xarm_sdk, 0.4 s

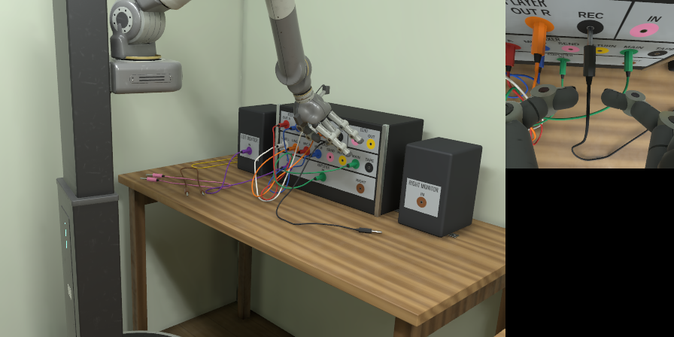R 610 -136 219, 53 12 -84, 22 -98 0, 26, tips 0 -25 158, 30 124 157, 0 24 161, -30 125 157. Camera -419 -1528 599, 47 84 -27, 88 -48 3
arm.set_servo_cartesian([609.6, -136.0, 218.6, 179.9, -33.0, 12.6])
arm.set_gripper_position(142)
arm.move_thumb(0.0, -25.2, 158.1)
arm.move_index(30.3, 124.3, 157.0)
arm.move_middle(0.0, 23.6, 160.6)
arm.move_ring(-30.3, 124.7, 156.6)

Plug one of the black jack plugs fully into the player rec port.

arm.set_servo_cartesian([609.0, -135.6, 232.0, 180.3, -35.7, 12.5])
arm.set_gripper_position(143)
arm.move_thumb(0.0, -25.7, 158.3)
arm.move_index(30.3, 124.2, 157.8)
arm.move_middle(0.0, 23.7, 160.6)
arm.move_ring(-30.3, 125.6, 156.7)
